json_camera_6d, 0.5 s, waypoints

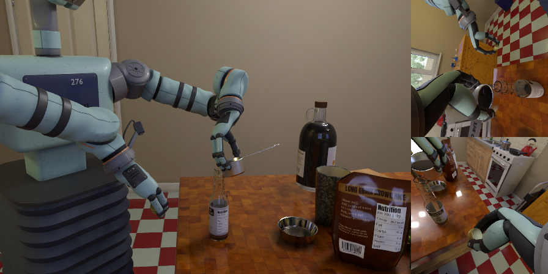R -102 145 650, 19 70 68, 65 43 -63, 22, tips 12 21 105, 17 55 105, 4 55 105. L 58 57 697, 32 95 4, 53 -21 82, 49, tips 12 -8 104, 18 -69 105, 4 -70 105. Camera 429, 0 -97 -25
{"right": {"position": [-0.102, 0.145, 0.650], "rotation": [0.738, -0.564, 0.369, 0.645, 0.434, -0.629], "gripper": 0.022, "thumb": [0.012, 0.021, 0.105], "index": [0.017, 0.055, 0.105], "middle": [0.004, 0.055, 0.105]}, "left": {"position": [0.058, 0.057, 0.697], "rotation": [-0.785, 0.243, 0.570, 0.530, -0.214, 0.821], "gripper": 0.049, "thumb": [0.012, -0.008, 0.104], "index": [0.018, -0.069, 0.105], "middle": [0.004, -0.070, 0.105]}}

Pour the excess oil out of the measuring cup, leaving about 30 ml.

{"right": {"position": [-0.102, 0.145, 0.650], "rotation": [0.738, -0.564, 0.369, 0.645, 0.434, -0.629], "gripper": 0.006, "thumb": [0.014, 0.042, 0.098], "index": [0.017, 0.042, 0.100], "middle": [0.004, 0.048, 0.103]}, "left": {"position": [0.058, 0.057, 0.697], "rotation": [-0.785, 0.243, 0.570, 0.530, -0.214, 0.821], "gripper": 0.034, "thumb": [0.013, -0.025, 0.102], "index": [0.018, -0.058, 0.104], "middle": [0.003, -0.063, 0.104]}}
